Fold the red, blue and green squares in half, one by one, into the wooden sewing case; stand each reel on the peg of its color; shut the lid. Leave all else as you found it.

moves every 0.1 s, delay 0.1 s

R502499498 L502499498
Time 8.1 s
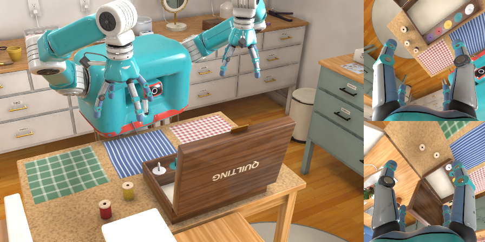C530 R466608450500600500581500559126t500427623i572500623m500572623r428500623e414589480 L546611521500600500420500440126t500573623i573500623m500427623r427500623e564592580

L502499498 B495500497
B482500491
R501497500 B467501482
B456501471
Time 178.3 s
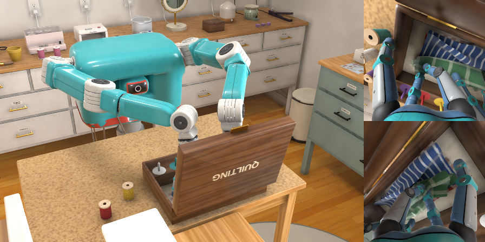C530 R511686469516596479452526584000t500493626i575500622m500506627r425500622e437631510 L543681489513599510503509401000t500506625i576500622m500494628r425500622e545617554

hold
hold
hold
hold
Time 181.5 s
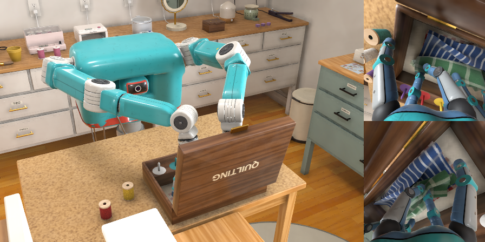C530 R511686469516596479452526584000t500493626i575500622m500506627r425500622e437631510 L543681489513599510503509401000t500506625i576500622m500493628r425500622e545617554

R498483505504503502500 L499486503501497503500
R497478506504505502500 L499481504501496504500
R496477506505505502500 L498481504502496505500
R496476507505505502500 L498480504502496505500
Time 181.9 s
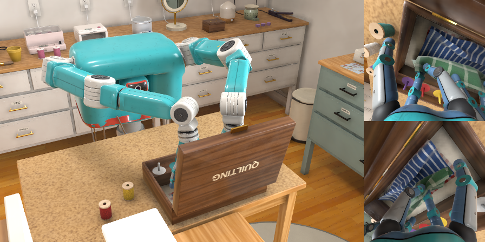C530 R509679472513598483456521587000t500493626i575500622m500506627r425500622e437627510 L542675490507599512507511401000t500506625i576500622m500493628r425500622e546615555

R496475508505505503500 L498479505502496504500
R496474509505505503500 L497478507502496504500
R495474509504505503500 L497478508502496504500
R494475509504505503500 L497479509503496504500
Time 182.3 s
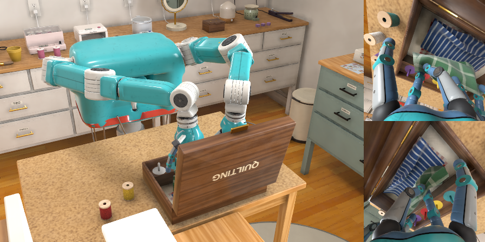C530 R507669476508599489462513591000t500493626i575500622m500506627r425500622e438622512 L540666493500599514512514402000t500506625i576500622m500493628r425500622e547611557

R495475510504505503500 L496479509503496504500
R494474510504505503500 L495478509503495504500
R494474510503504503500 L496479509503495504500
R495477510503504502500 L496481508503496503500
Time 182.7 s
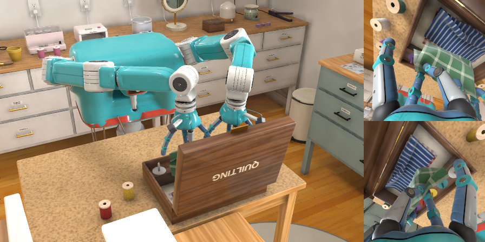C530 R504658480504600494468507595000t500493626i575500622m500506627r425500622e438616513 L538657498493598518518519403000t500506625i576500622m500493628r425500622e548607559

R497482508503503502500 L497484507502497502500
R498489504 L499491504
L500497501
hold
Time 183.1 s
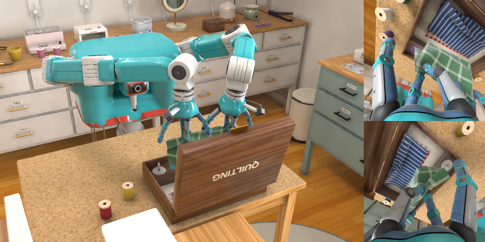C530 R502651484502600497471504596000t500493626i575500622m500506627r425500622e437612514 L537652501490598520521521405000t500506625i576500622m500493628r425500622e549604561

R501500498500501500500
L501499499500500501500
hold
hold
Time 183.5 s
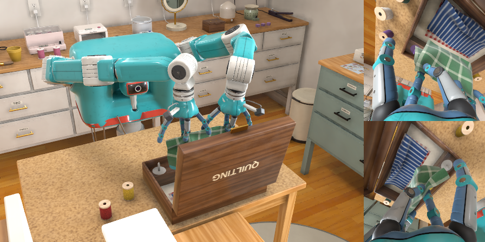C530 R502651484502600497472504596000t500493626i575500622m500506627r425500622e437612514 L536652501490597520520522404000t500506625i576500622m500493628r425500622e549604561

hold
hold
hold
hold
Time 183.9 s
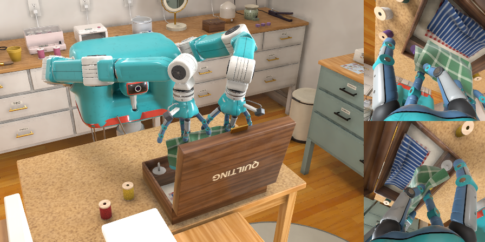C530 R502651484502600497472504596000t500493626i575500622m500506627r425500622e437612514 L536652501490597520520522404000t500506625i576500622m500493628r425500622e549604561

hold
hold
hold
hold
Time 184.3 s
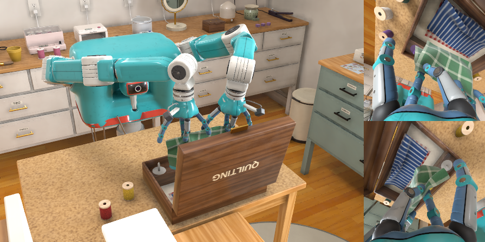C530 R502651484502600497472504596000t500493626i575500622m500506627r425500622e437612514 L536652501490597520520522404000t500506625i576500622m500493628r425500622e549604561

hold
hold
hold
hold
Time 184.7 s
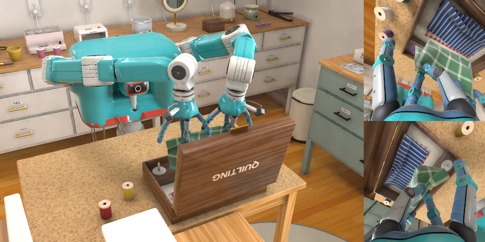C530 R502651484502600497472504596000t500493626i575500622m500506627r425500622e437612514 L536652501490597520520522404000t500506625i576500622m500493628r425500622e549604561

hold
hold
hold
hold
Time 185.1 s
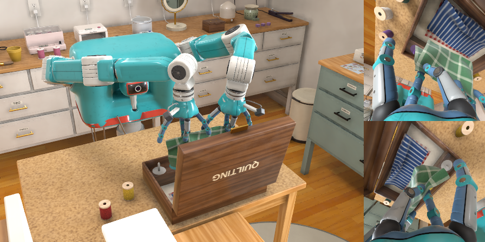C530 R502651484502600497472504596000t500493626i575500622m500506627r425500622e437612514 L536652501490597520520522404000t500506625i576500622m500493628r425500622e549604561

hold
hold
hold
hold
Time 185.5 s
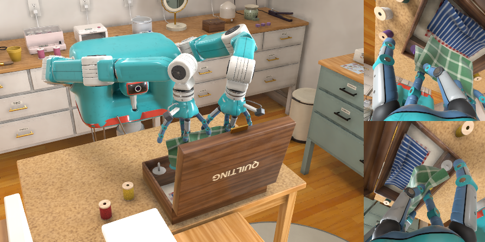C530 R502651484502600497472504596000t500493626i575500622m500506627r425500622e437612514 L536652501490597520520522404000t500506625i576500622m500493628r425500622e549604561

hold
Rt500516491m500476487
Rt500514493m500480490
R500500498t500512494m500482492
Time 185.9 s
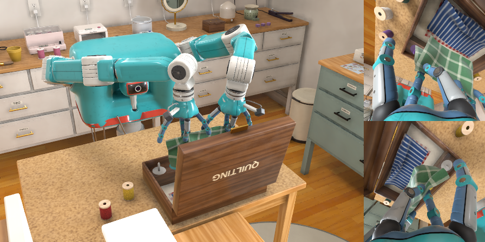C530 R502651484502600497472504596000t500493626i575500622m500506628r425500622e437612514 L536652501490597520520522404000t500506625i576500622m500493628r425500622e549604561

R498500497t500511494i502500499m500484492r498500499
R497500496t500510495i505500498m500485493r496500498
R496499497t500509495i507500497m500486494r494500497
R496499497i507500497m500487494r493500496 L502500499
